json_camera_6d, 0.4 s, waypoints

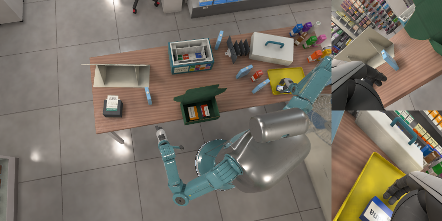R 863 -172 1602, 0 30 95, 17 -94 29, 57, tips 15 11 124, 21 83 126, 4 83 126. L -21 161 1308, -3 22 97, 37 91 -20, 96, tips 15 12 123, 21 -106 124, 4 -106 125. Base. Camera 2278, 0 -30 -96
{"right": {"position": [0.863, -0.172, 1.602], "rotation": [-0.985, -0.165, 0.055, 0.173, -0.940, 0.294], "gripper": 0.057, "thumb": [0.015, 0.011, 0.124], "index": [0.021, 0.083, 0.126], "middle": [0.004, 0.083, 0.126]}, "left": {"position": [-0.021, 0.161, 1.308], "rotation": [0.928, -0.358, 0.106, 0.372, 0.907, -0.196], "gripper": 0.096, "thumb": [0.015, 0.012, 0.123], "index": [0.021, -0.106, 0.124], "middle": [0.004, -0.106, 0.125]}, "base": [0.000, 0.000, 0.000]}

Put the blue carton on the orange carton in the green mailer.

{"right": {"position": [0.863, -0.172, 1.603], "rotation": [-0.985, -0.164, 0.054, 0.173, -0.940, 0.294], "gripper": 0.046, "thumb": [0.015, 0.017, 0.124], "index": [0.021, 0.078, 0.126], "middle": [0.004, 0.077, 0.126]}, "left": {"position": [-0.022, 0.161, 1.309], "rotation": [0.928, -0.358, 0.106, 0.372, 0.907, -0.196], "gripper": 0.096, "thumb": [0.015, 0.012, 0.123], "index": [0.021, -0.105, 0.124], "middle": [0.004, -0.106, 0.125]}, "base": [0.000, 0.000, 0.000]}
